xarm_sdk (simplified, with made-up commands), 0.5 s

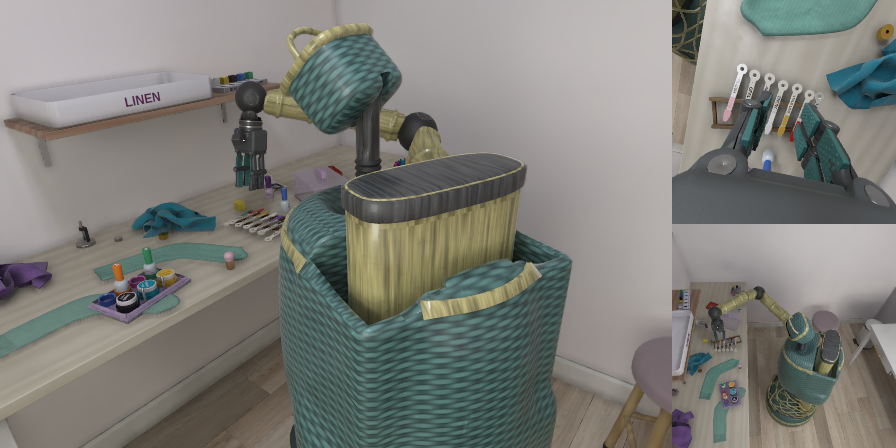R 669 23 141, -7 16 -98, 90 43 0, 40. Base. Camera -613 392 597, 81 -40 -42, -46 -89 -4
arm.set_servo_cartesian([668.5, 22.6, 141.2, 180.0, -9.9, 115.6])
arm.set_gripper_position(305)
base.move(0.0, 0.0, 0.0)

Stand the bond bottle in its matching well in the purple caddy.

arm.set_servo_cartesian([723.7, -79.7, 126.8, 180.0, -1.8, 121.5])
